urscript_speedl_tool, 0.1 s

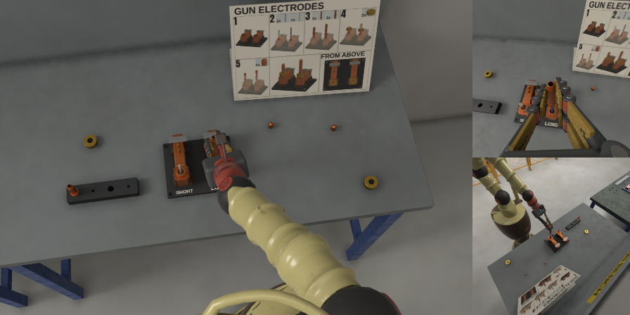R -57 1178 537, -21 66 72, 96 -2 29, 15. Camera 1428, 0 92 39, 100 0 0

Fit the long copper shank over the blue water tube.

speedl(in_tool([-0.015, -0.002, 0.015, 0.00, 0.00, 0.00]), a=5)
rq_move(240)
